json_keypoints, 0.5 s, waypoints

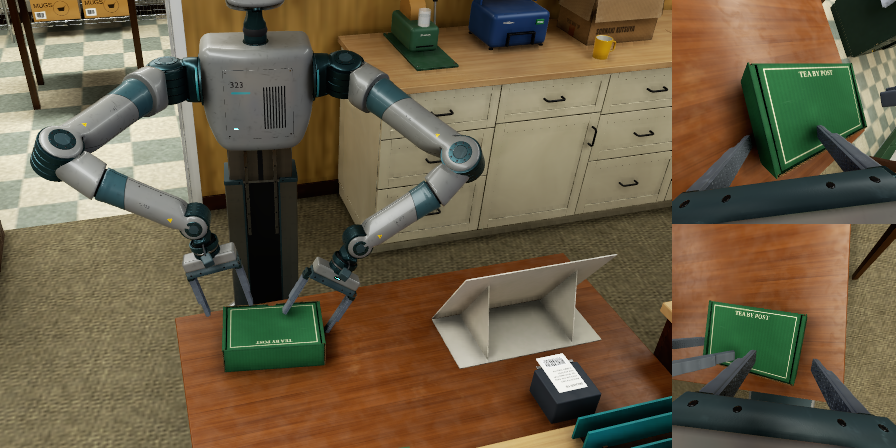R 523 -111 143, 8 24 -97, 0 -97 -24, 101. L 501 93 56, 14 -52 -84, -11 -86 50, 119. Base. Camera 1879 -46 1339, -81 12 -58, 14 99 2
{"right": {"points": [513.7, -139.3, 259.2, 523.2, -52.4, 157.2, 523.6, -169.8, 128.7]}, "left": {"points": [484.0, 155.3, 157.1, 492.7, 33.7, 90.8, 508.6, 152.7, 20.6]}, "base": [0.0, 0.0, 0.000]}

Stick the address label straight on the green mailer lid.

{"right": {"points": [545.0, -120.4, 262.9, 545.6, -98.4, 143.0, 544.7, -141.9, 142.9]}, "left": {"points": [487.7, 156.7, 232.6, 493.2, 37.2, 162.9, 513.3, 156.9, 96.5]}, "base": [0.0, -0.1, 0.000]}
